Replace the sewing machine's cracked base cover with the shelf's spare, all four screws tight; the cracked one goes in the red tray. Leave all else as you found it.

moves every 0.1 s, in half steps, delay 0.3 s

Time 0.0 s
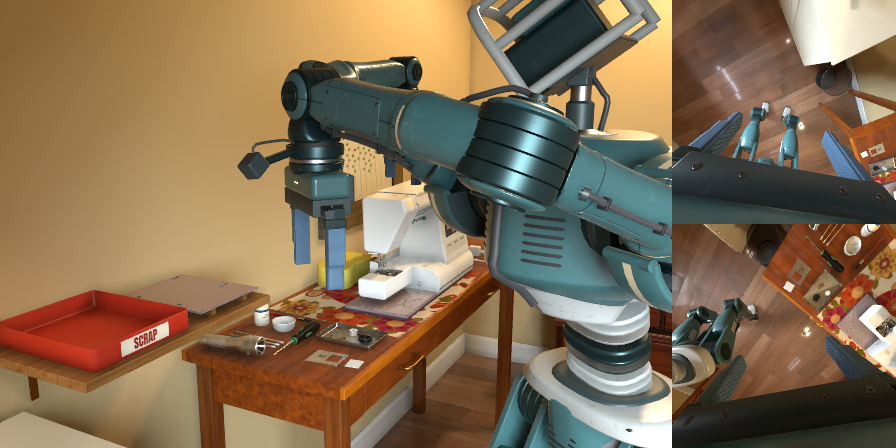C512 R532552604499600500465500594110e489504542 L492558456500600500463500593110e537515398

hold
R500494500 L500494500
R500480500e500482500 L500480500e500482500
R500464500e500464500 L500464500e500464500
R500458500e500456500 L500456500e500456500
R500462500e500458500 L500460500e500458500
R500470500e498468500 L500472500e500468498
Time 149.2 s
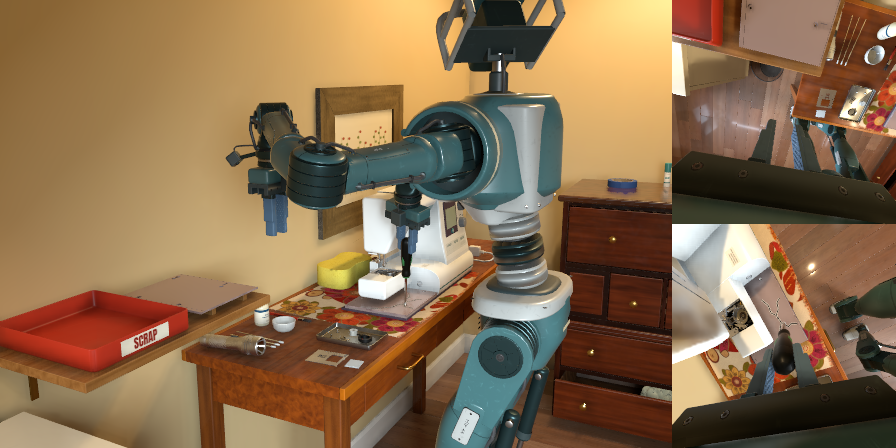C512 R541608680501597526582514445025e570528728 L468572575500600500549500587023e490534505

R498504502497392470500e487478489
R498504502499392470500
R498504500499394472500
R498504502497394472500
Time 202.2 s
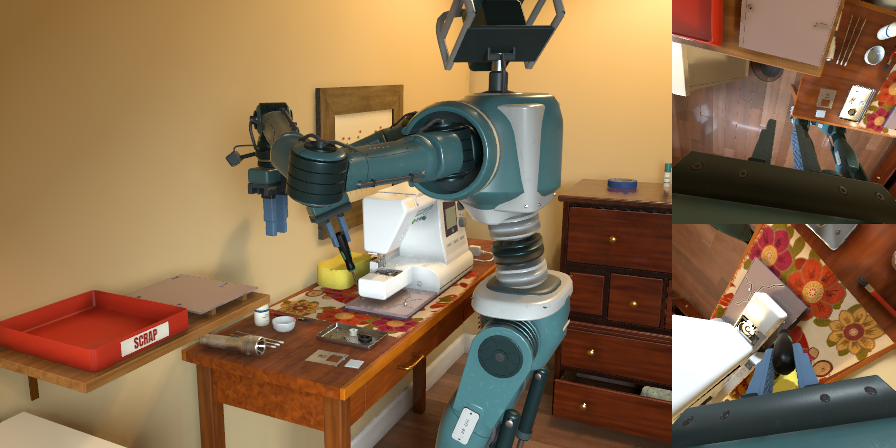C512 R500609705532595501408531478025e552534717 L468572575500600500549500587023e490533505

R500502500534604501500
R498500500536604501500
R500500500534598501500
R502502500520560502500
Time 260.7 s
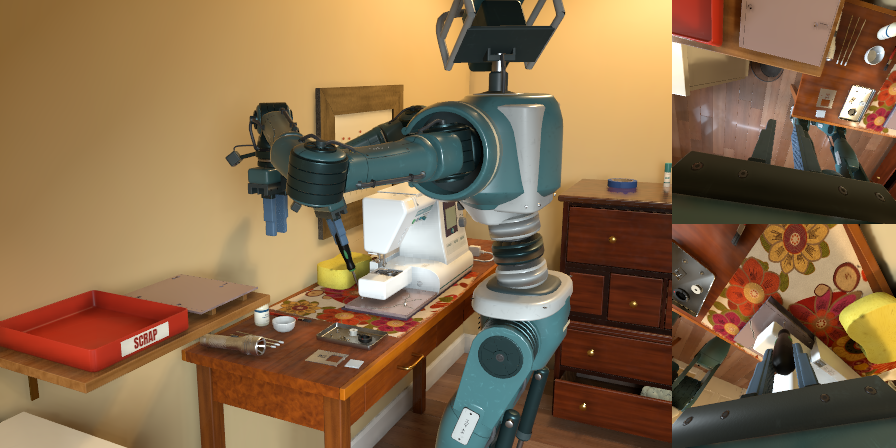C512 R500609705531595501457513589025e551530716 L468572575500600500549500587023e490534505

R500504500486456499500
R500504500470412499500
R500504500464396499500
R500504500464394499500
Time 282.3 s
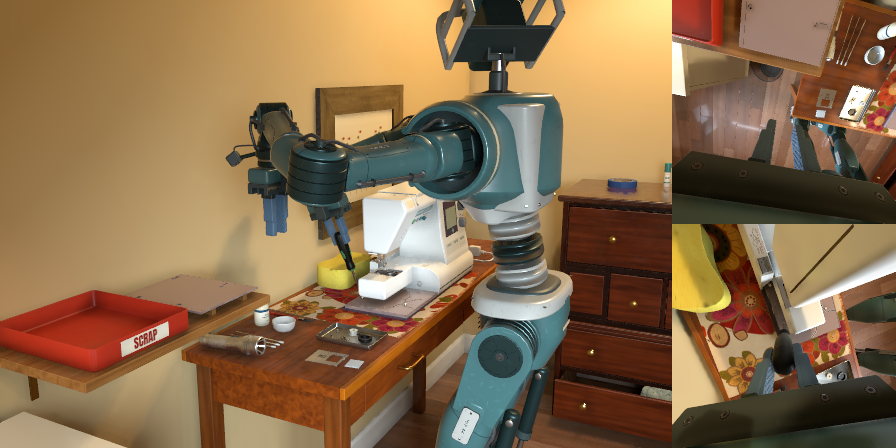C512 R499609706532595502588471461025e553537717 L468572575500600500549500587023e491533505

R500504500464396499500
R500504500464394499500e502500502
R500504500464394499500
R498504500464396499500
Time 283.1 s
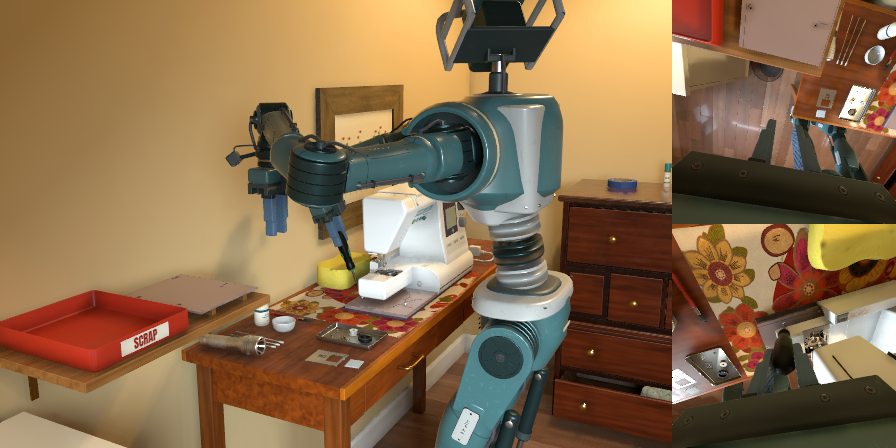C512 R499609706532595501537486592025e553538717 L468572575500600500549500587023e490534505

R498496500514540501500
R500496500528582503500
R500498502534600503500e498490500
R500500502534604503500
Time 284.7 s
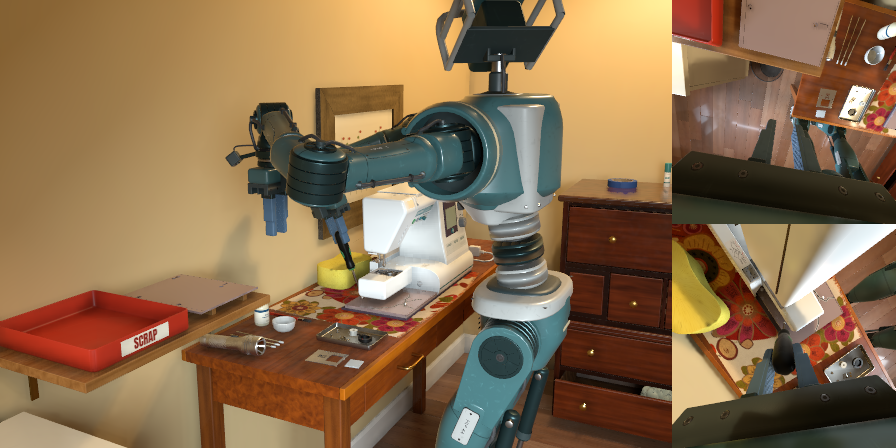C512 R500608706531595502547486413025e553535717 L468572575500600500549500587023e490534505

R502500500536604503500e500486500
R500500500536604503500
R498498498536604501500
R498500498534604501500
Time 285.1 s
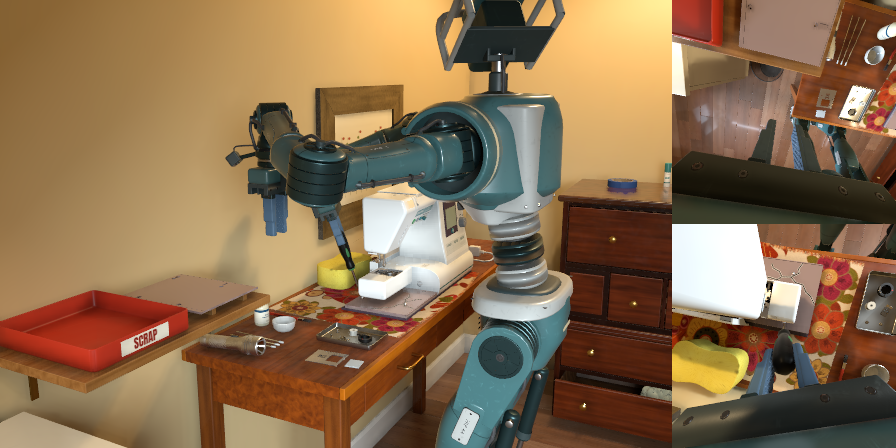C512 R500608706531595502471511405025e553534717 L468572575500600500549500587023e490534505

R500500500534604503500
R500500500536604503500
R500500500536604501500
R500500500536604501500
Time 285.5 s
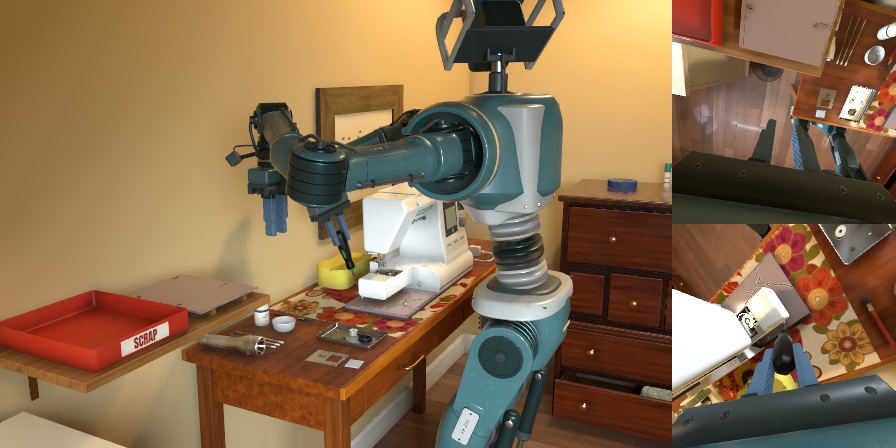C512 R500608705532595501418528449025e552532716 L468572575500600500549500587023e490534505

R500500500534604503500
R498500498534604503500e495484494
R498498500534604501500
R498498500532596501500
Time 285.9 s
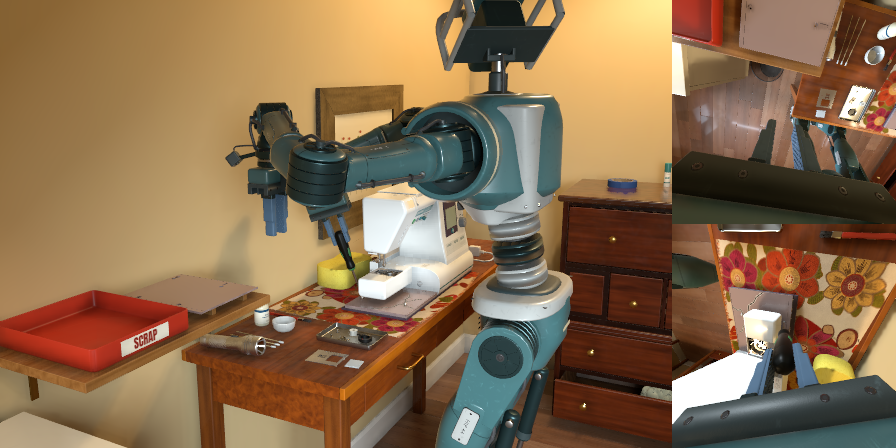C512 R500608705531595502412528539025e552531716 L468572575500600500549500587023e490534505

R502504500520560500500
R504506500508522501500
R502506500
hold
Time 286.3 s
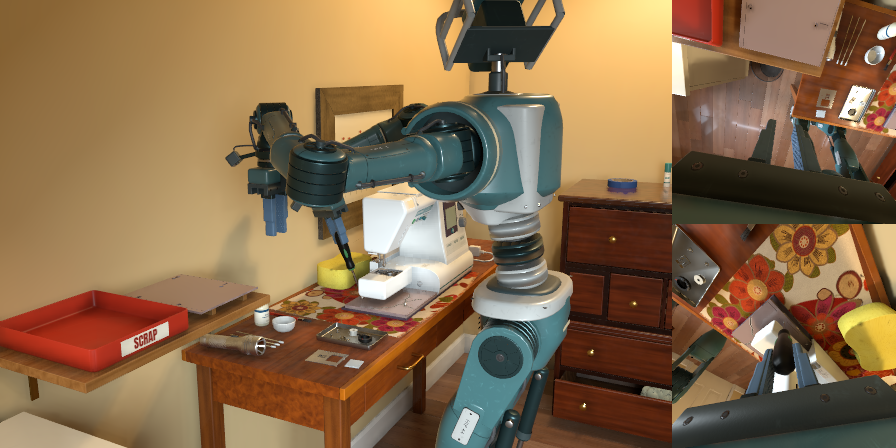C512 R499609705532595501455514588025e551529715 L468572575500600500549500587023e490534505

hold
R500504502496492500500
R500504500484456499500
R500504500472418499500
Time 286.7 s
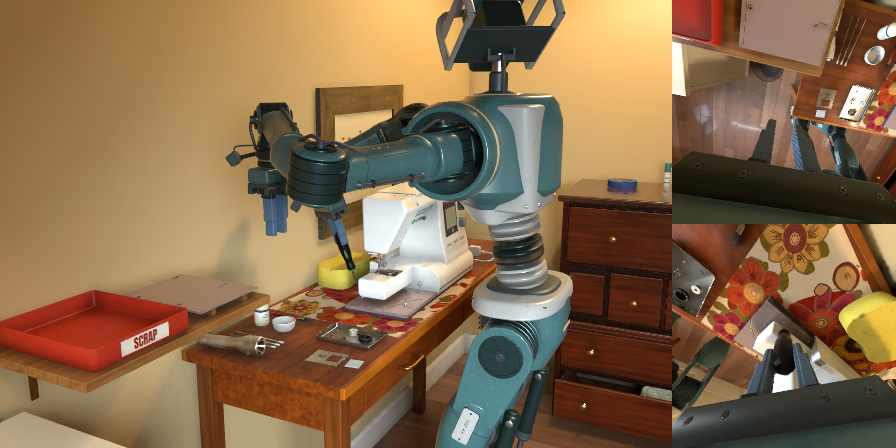C512 R500609705532595502457512589025e551529715 L468572575500600500549500587023e490534505

R500504500466398499500
R500504500464394499500
R502504500464394499500
R502504500464396499500
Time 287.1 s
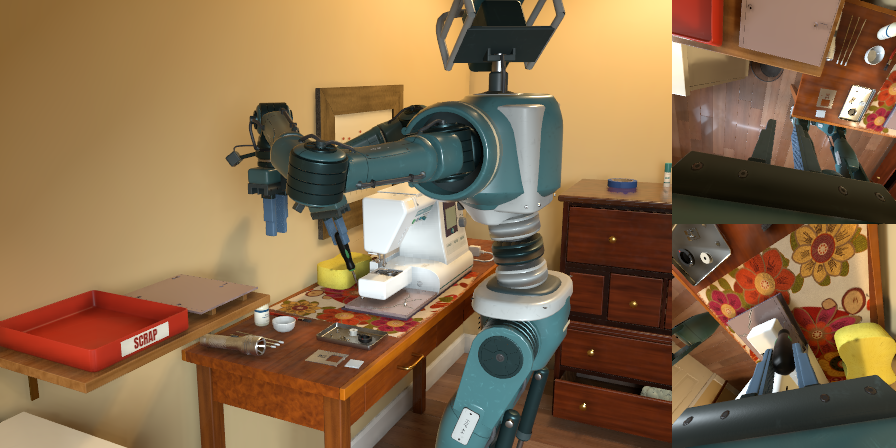C512 R499609705532595502426524562025e551530715 L468572575500600500549500587023e490534505

R502504502464396499500
R500504502464394499500
R500504502464394499500
R500504502464394499500
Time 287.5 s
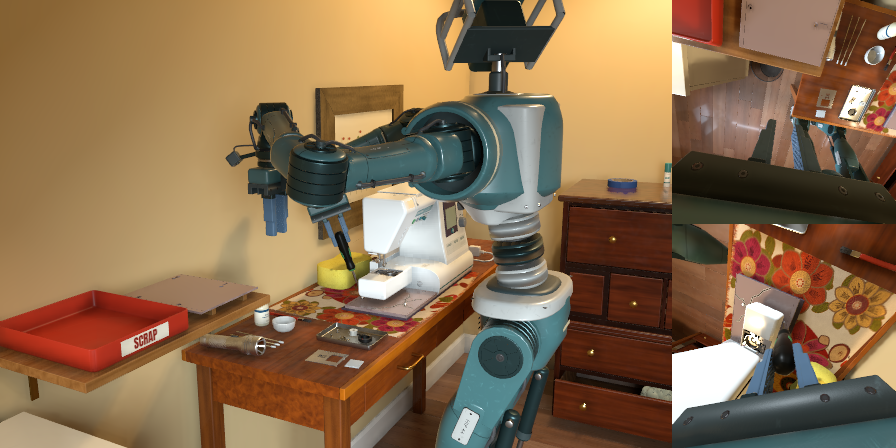C512 R500609705532595502409531474025e552532716 L468572575500600500549500587023e490534505

R500504502464396499500
R500504502464396499500
R500504502464394499500
R500504502464394499500e506502503
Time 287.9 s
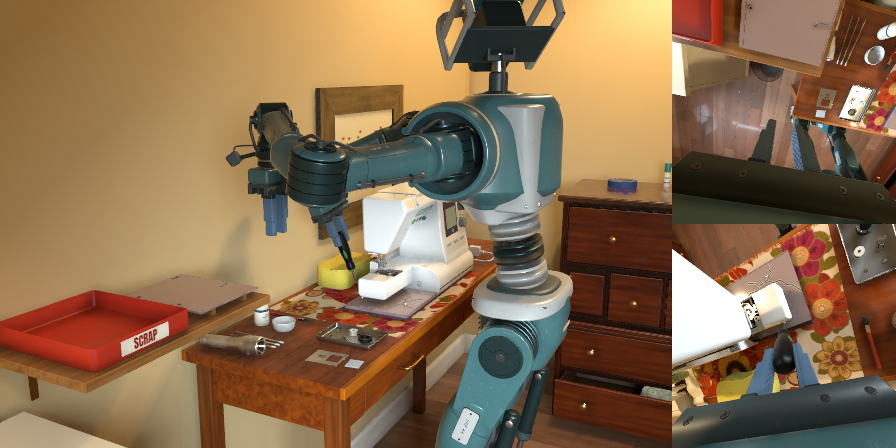C512 R500609705532595502457516411025e552534716 L468572575500600500549500587023e490534505

R500504502464396499500
R500504502464396499500
R500504502464396499500
R500504502464396499500
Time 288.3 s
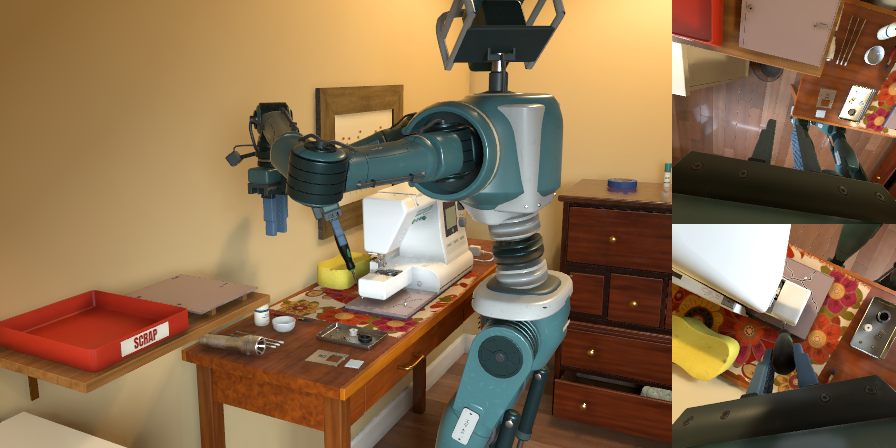C512 R500609706532595502533491406025e552535717 L468572575500600500549500587023e490533505

R498504502464394499500
R498504502464394499500
R498504500464396499500
R498504500464396499500
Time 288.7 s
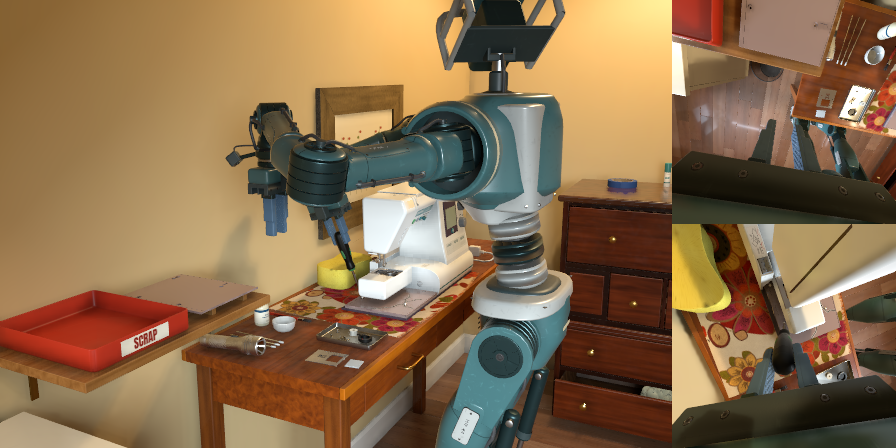C512 R499609706532595502588471462025e553537717 L468572575500600500549500587023e490533505

R500504500464394499500
R500504500464394501500e504498504
R500504500464396499500
R498504500464396499500
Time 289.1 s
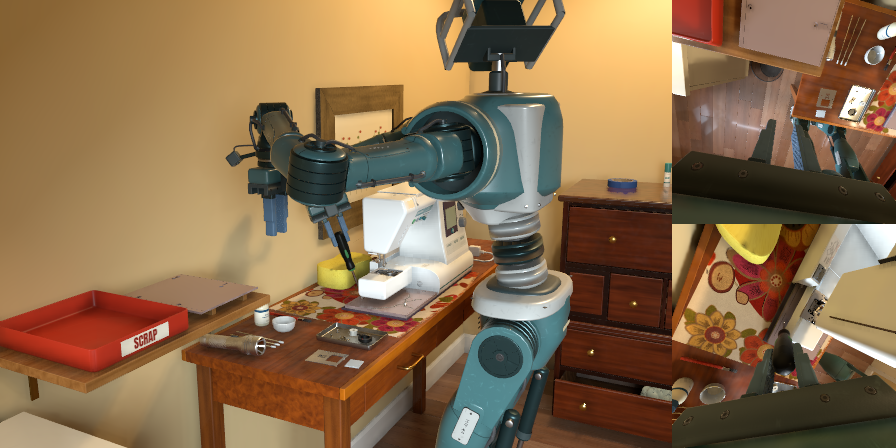C512 R499609706532595502589469533025e553538717 L468572575500600500549500587023e490533505

R498504500464396499500
R500504500466402499500
R500500500480438502500
R500496500496486502500
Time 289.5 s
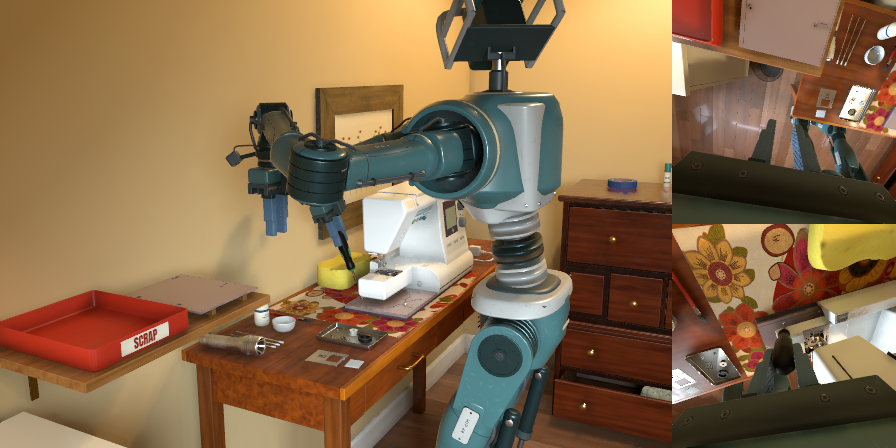C512 R499609706532595502528489595025e553538717 L468572575500600500549500587023e491533505

R498496500514540503500
R498498500528582501500
R500498500534600503500
R500498502534604503500
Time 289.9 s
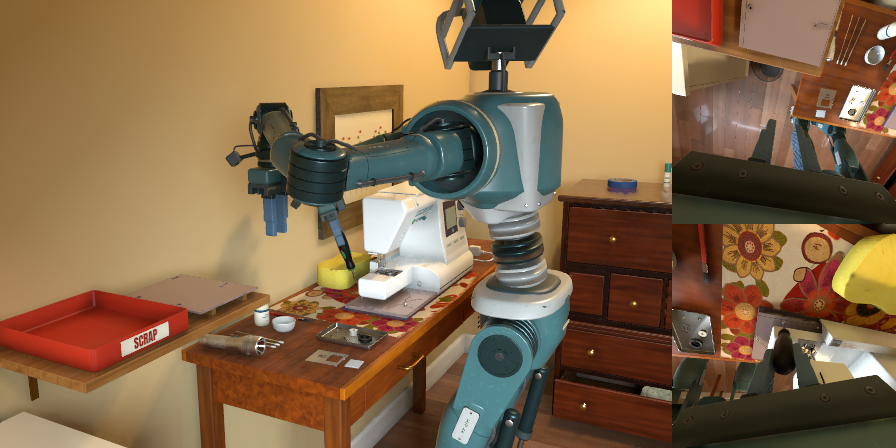C512 R499608706532595502515493599025e553538717 L468572575500600500549500587023e491533505

R500498502534604503500e496492500
R500500500534604501500
R502500498536604501500
R502498500536604503500
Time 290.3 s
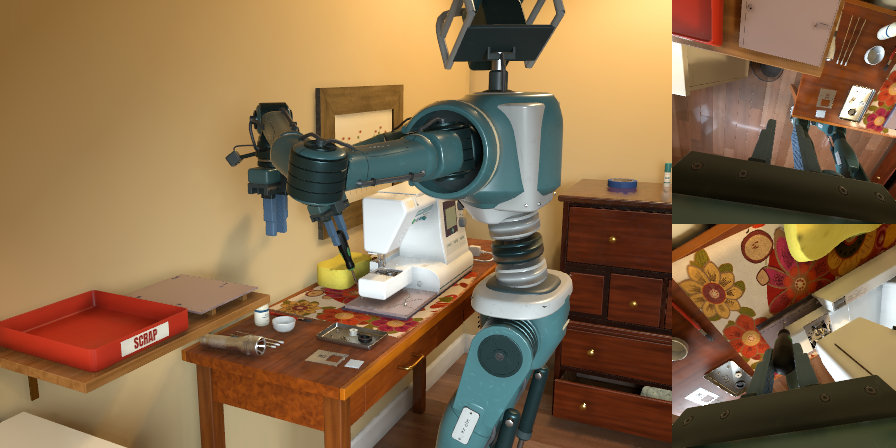C512 R499608706531595502578473556025e553537717 L468572575500600500549500587023e490533505

R502498500536604503500
R500500502534604503500
R500500500534604501500
R502500500534604501500e498488498
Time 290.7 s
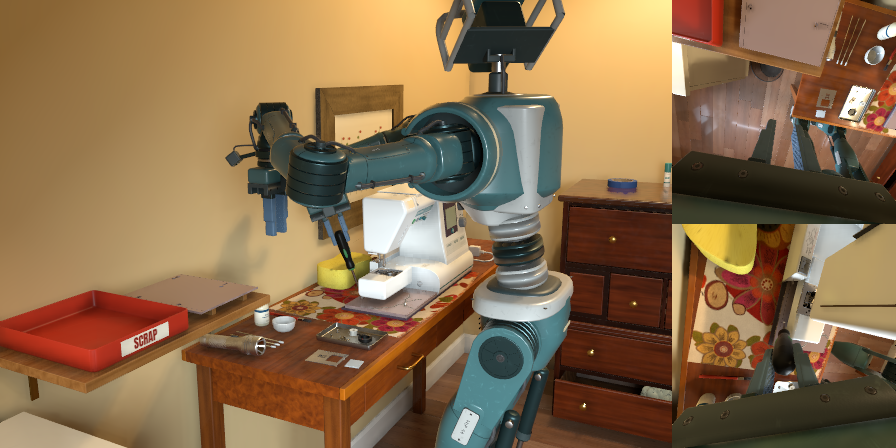C512 R499608706531595502593470477025e553536717 L468572575500600500549500587023e490534505

R502500498536604503500
R502498498536604503500
R500500500536604501500
R500500500534604501500
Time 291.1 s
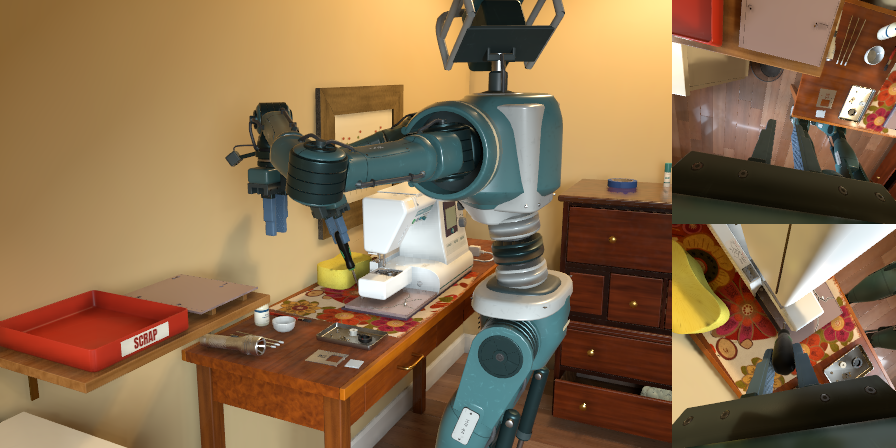C512 R500608706532595501555483419025e553535717 L468572575500600500549500587023e490533505

R500500498534604503500
R500498498536604503500
R500498498536604501500
R500500498536604501500
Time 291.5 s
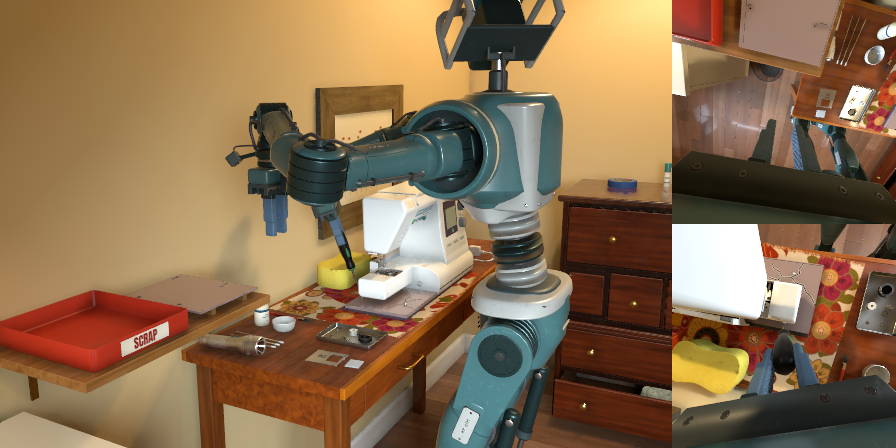C512 R500608706532595501481508402025e553534717 L468572575500600500549500587023e491533505

R500500500536604503500e496488498
R500500500534604503500
R498500500534604503500
R498500500536604501500
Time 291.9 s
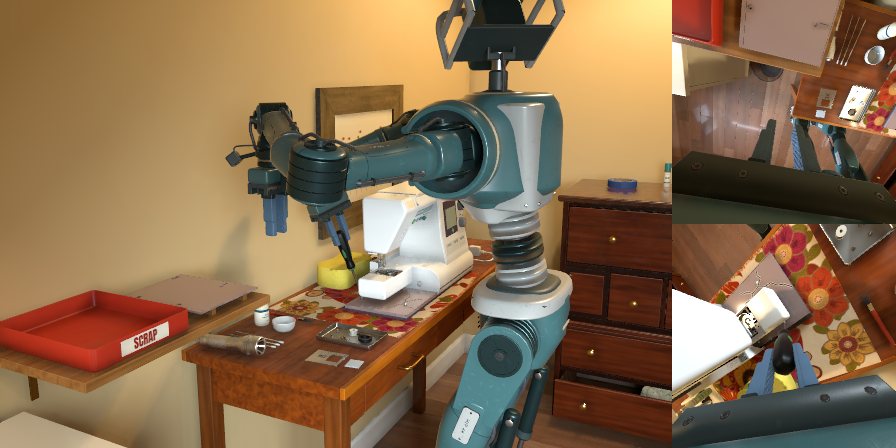C512 R500608705531595502414530459025e552532717 L468572575500600500549500587023e491533505

R500500500536604501500
R500500500534604503500
R498498500534604503500
R500500500532598501500e495486494
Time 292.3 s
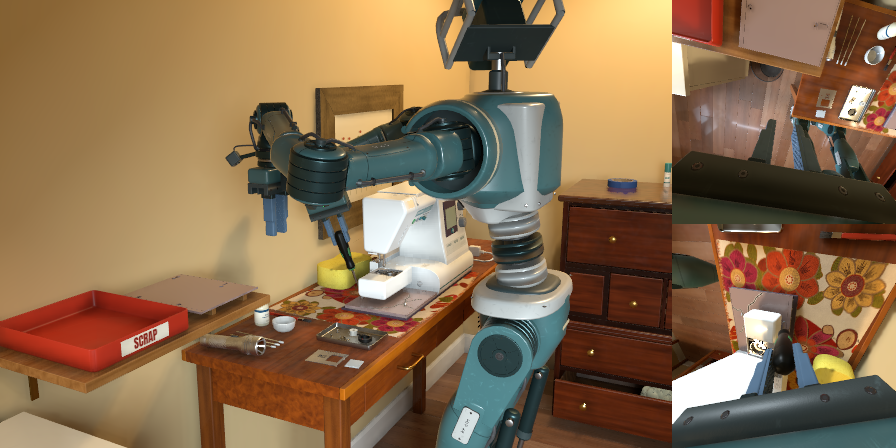C512 R500608705532595502412528539025e551530716 L468572575500600500549500587023e491533505

R500504500520560500500
R502506500508522499500
hold
hold
